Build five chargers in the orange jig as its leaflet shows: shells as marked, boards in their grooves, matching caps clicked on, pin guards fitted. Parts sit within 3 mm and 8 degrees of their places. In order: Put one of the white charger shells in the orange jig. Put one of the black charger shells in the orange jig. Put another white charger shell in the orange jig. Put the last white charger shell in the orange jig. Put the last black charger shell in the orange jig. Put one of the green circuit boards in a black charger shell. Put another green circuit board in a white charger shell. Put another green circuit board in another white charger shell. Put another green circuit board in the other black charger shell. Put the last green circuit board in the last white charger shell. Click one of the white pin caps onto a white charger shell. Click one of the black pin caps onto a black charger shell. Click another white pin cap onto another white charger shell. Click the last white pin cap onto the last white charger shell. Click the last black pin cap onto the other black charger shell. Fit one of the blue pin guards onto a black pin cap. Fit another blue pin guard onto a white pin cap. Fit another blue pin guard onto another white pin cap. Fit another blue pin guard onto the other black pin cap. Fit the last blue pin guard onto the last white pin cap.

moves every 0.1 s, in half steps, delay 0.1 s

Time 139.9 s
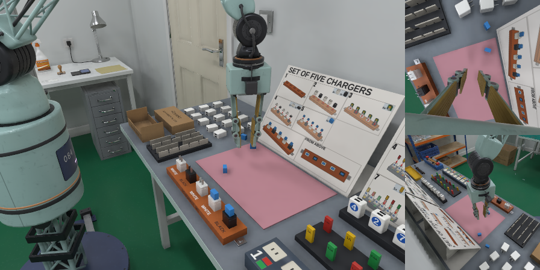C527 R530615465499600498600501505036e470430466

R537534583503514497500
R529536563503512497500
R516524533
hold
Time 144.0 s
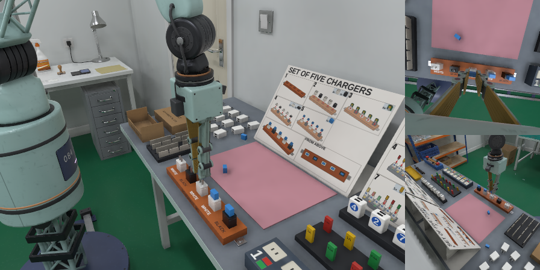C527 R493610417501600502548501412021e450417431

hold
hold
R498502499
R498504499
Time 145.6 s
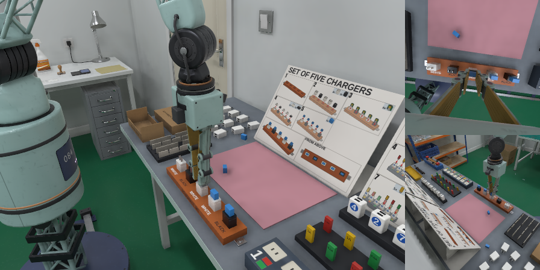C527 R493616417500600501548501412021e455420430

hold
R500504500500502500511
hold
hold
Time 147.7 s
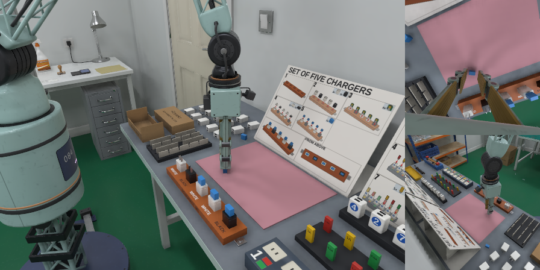C527 R511623448499600500498500400036e468429453

hold
hold
hold
R500512500
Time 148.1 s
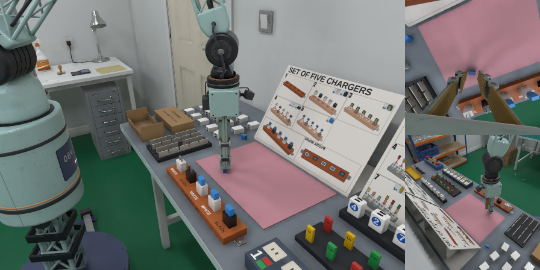C527 R511623448500600501498501400036e468429452

R498522501
R500524500
R500516500
R500508500
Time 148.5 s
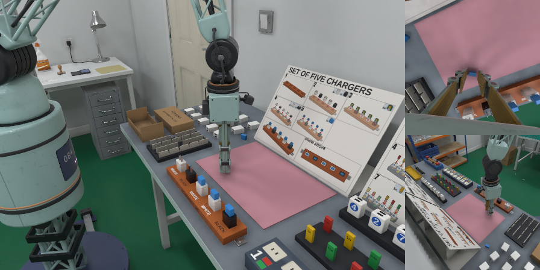C527 R511627448500600501498501400036e471431452

hold
hold
R500500500500500500464
hold
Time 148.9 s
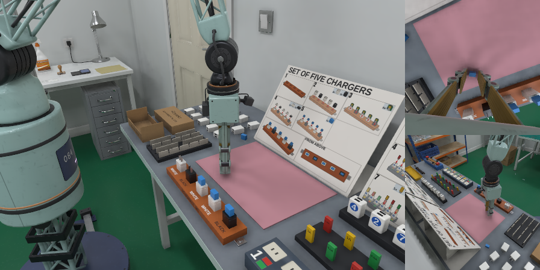C527 R511628448500600501498501400037e471432452

hold
hold
hold
hold
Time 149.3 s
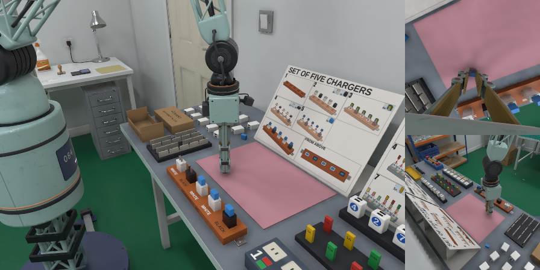C527 R511628448500600501498501400021e471432452

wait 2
R500464500500490500500
R498426499500480500500
R480404489500474500500
R464412477501470502500
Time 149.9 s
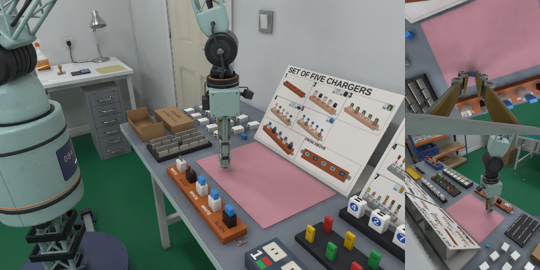C527 R511620448501600500505500400021e466426453

R439432463501468502500
R420454454501466502500
R410482447499466504500
R412502448499468504500
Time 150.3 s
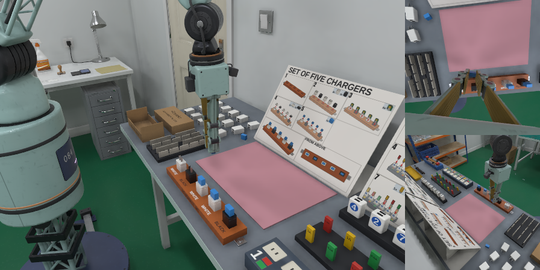C527 R499605441502600501529500404021e450413448

R437528462499474504500
R463542480499482504500
R483532492
hold
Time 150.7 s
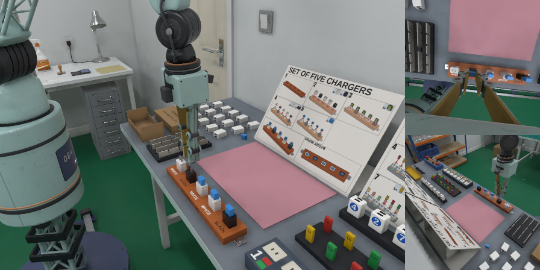C527 R486609432501600502547501412021e448413440

R498500501498498501500
hold
hold
R500502500
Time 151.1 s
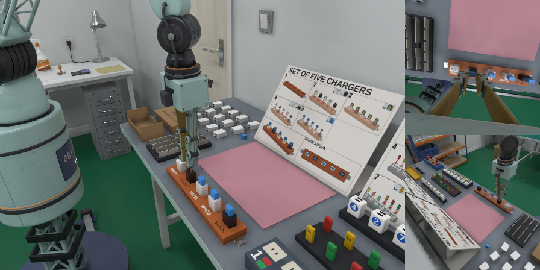C527 R485610432500600501548501412021e450414441

R500506500
R500510500
R500512500
R500508500
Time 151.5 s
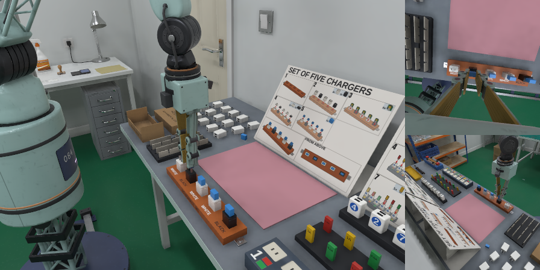C527 R485611432500600501548501412021e451414440

hold
hold
R500500500
R500502500
R500514500
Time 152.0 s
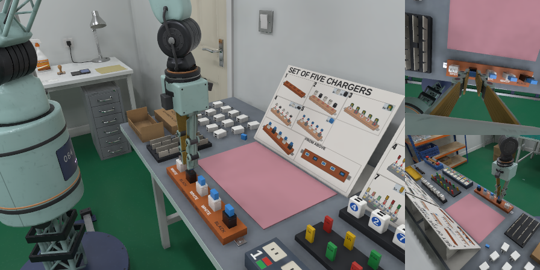C527 R485613432500600501548501412021e452415440

R500524500
R500518500
hold
R500504500
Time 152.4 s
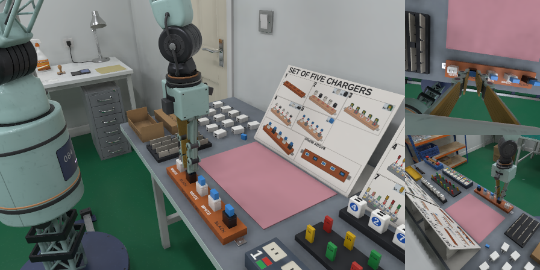C527 R485615432499600501548501412021e454417439

hold
R500504500500500500511
hold
hold
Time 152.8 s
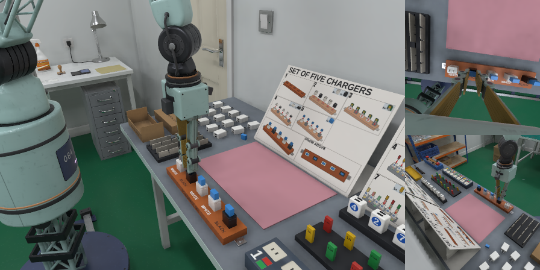C527 R485616432500600501548501412021e454418439

hold
hold
hold
hold
R508466512500498500500
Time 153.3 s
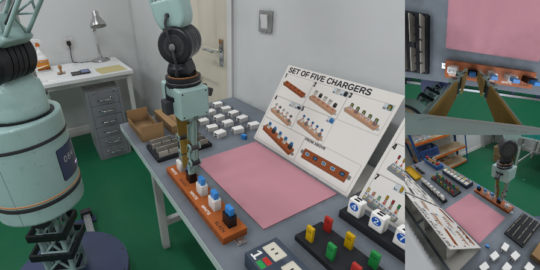C527 R485616432500600501548501412033e455418439

R520436527500496500504
R536440554500492500500
R555472576500490500500
R564496590501490502500
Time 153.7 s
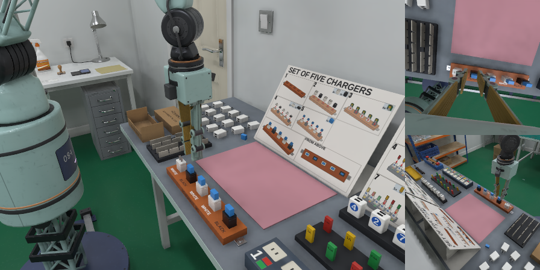C527 R489606438500600501551500414035e448412446

R562504592500492500500
R566512591502492499500
R565512594504490499500
R564512592504490499500
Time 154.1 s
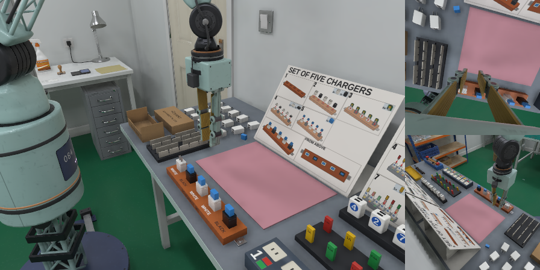C527 R502607457499600499556500417037e454415461

R564510592503490497500
R565510594503490497500
R563512594503490497500
R565512594503490497500
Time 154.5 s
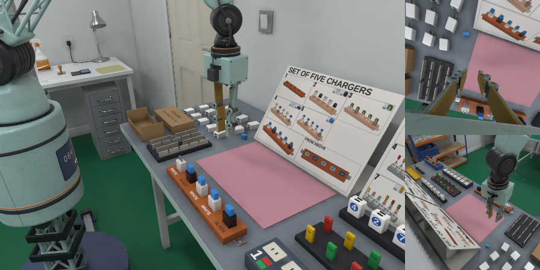C527 R515609477499600499562500422037e461421474

R564516590503492497500
R561530587503492497500
R553548576503490497500
R536562552503492497500
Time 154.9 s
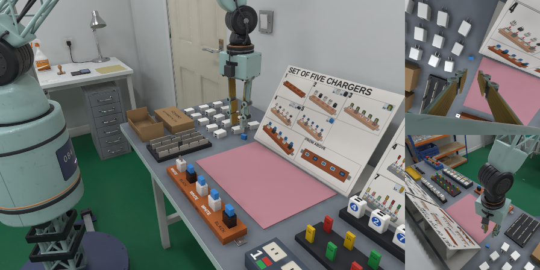C527 R528612496498600498567500426037e467429487

R518560526505494496500
R507540508
hold
hold
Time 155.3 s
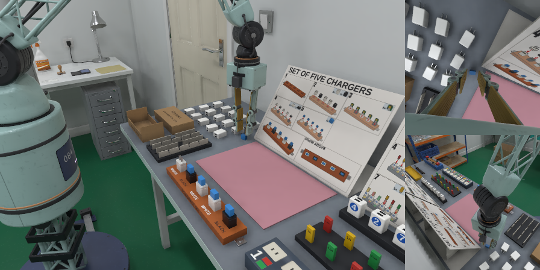C527 R534624504498600499571501429037e475438492

hold
R500512500
R499522498499498498500
R499526498
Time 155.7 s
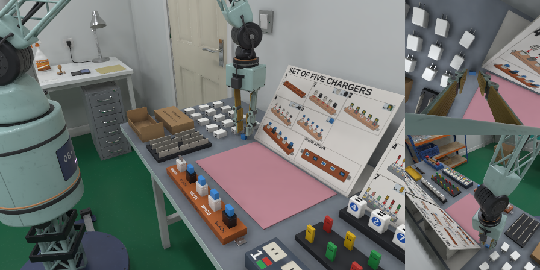C527 R533624504500600500571501429037e475438491

R498520501500498500500
hold
hold
hold
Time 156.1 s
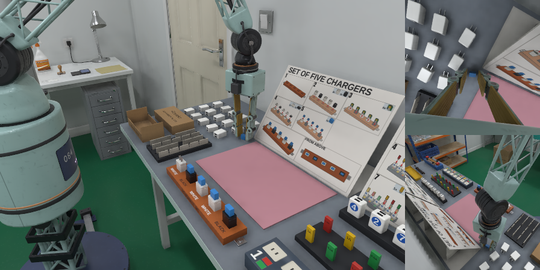C527 R533629504500600500572500430037e477441492

R500500500500500500464
hold
hold
hold
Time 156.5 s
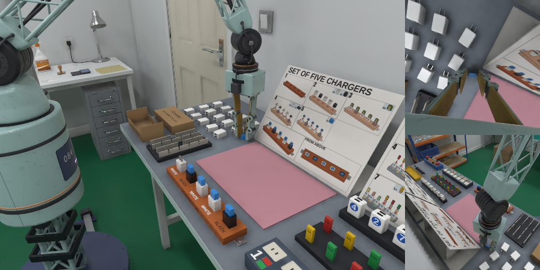C527 R533629504500600500572500430031e477441492

hold
hold
hold
hold
R491466490500504500500
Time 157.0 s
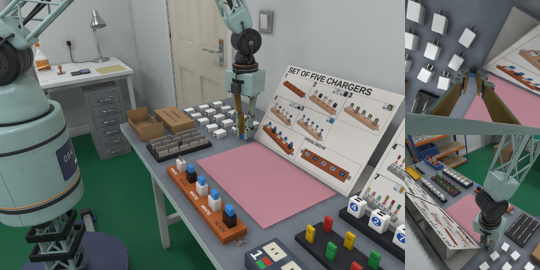C527 R533629504500600500572500430021e477441492

R479432479500506500500
R454426457500508500500
R438452439501510502500
R425474428501512504500
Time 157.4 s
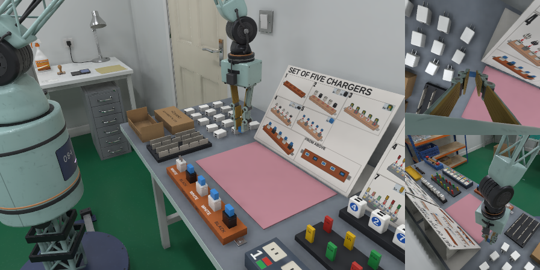C527 R528618499501600500569499427021e469431488

R419482423499512504500
R419488423497512505500
R419488423497512505500
R419488423497510505500
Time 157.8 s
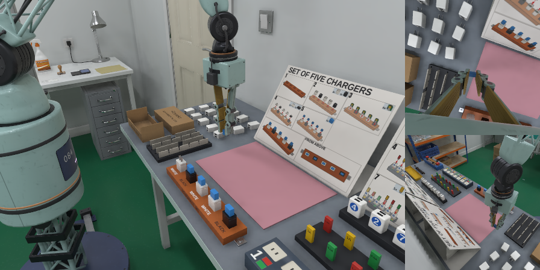C527 R512613483501600501562500422021e462422477

R419488423499510504500
R419488423499512502500
R419488423497512503500
R420490425497510505500
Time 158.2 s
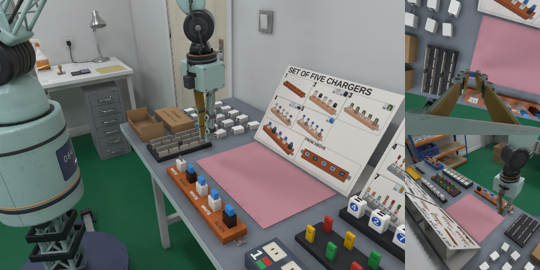C527 R496610466502600502555501417021e454415465

R422494427497510505500
R436504437497510505500
R452512456497506505500
R472512477
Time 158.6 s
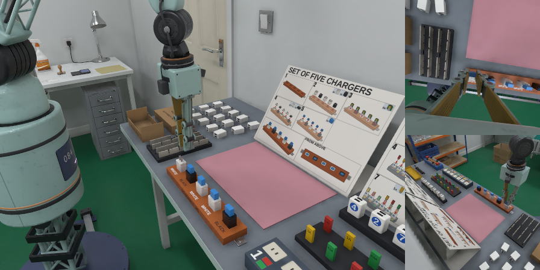C527 R480609451502600502549501413021e448411453

hold
hold
hold
R500504500500502500500
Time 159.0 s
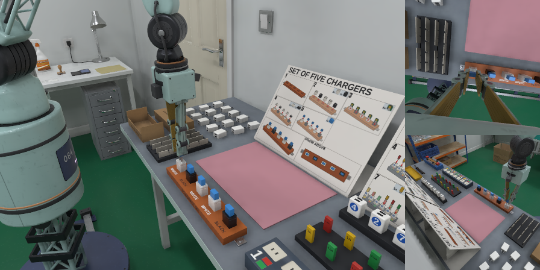C527 R477610448500600501548501412021e449411451

R499508498
R499512498
R500512500
hold
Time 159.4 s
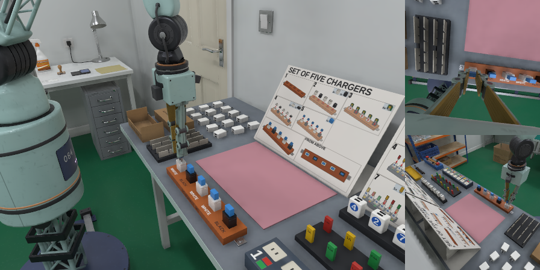C527 R476612447500600501547501412021e450412451

hold
hold
R502514499
R500524500
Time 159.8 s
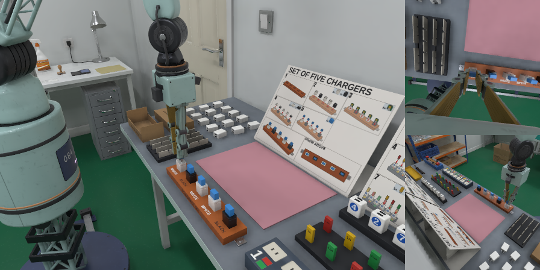C527 R477613448500600501547501412021e451413451

R500520500
hold
hold
hold
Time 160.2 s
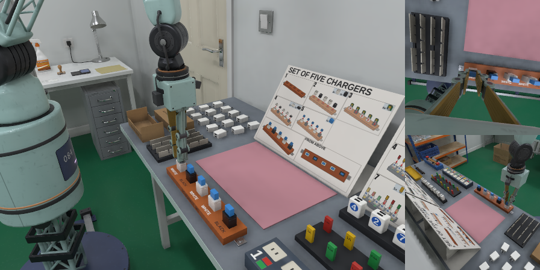C527 R476616448500600501547501412021e454416451

R500502500500500500511
hold
hold
hold
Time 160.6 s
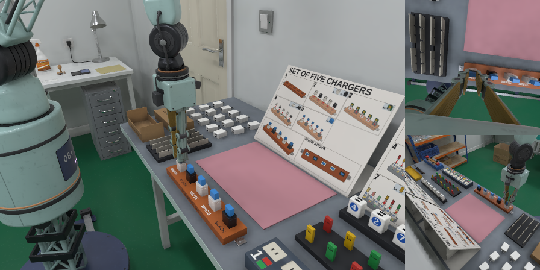C527 R477616448500600500547501412023e454416451

hold
hold
R500468500500498500538
R500434500
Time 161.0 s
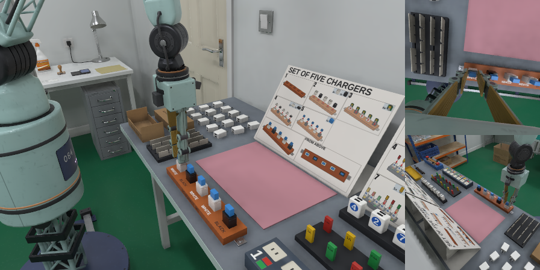C527 R477616448499600501547501412036e454416451

R498410501500500500500
R502408499
R500410500
R500422500
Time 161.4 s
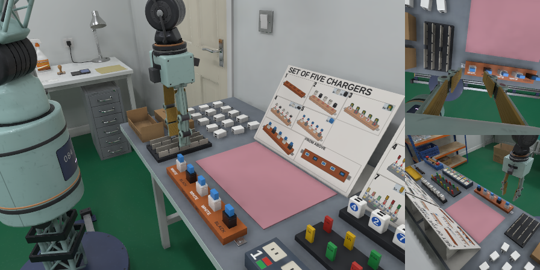C527 R477597448500600500548500412070e438403453

R500456500
hold
hold
hold
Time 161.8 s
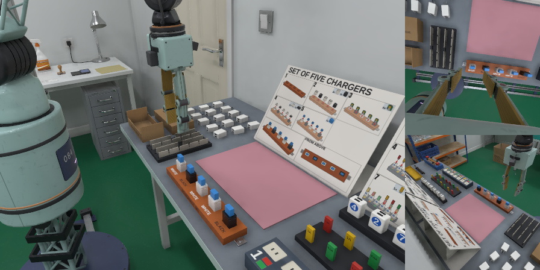C527 R477589448500600500548500412070e427397455

hold
hold
hold
hold
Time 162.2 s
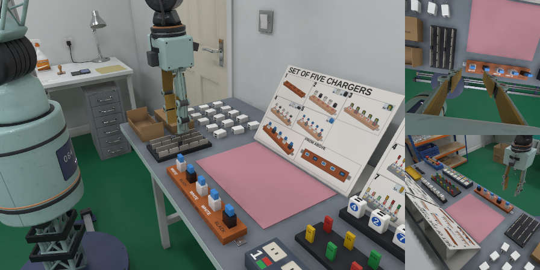C527 R477589448500600500548501412070e427397454

hold
hold
hold
hold
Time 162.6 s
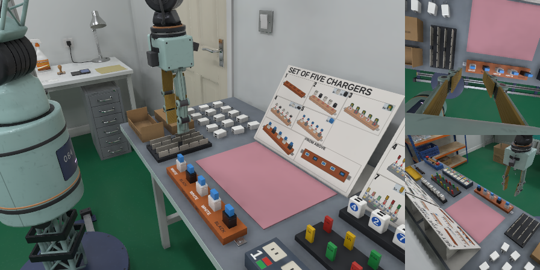C527 R477589448500600500548501412070e427397454

done
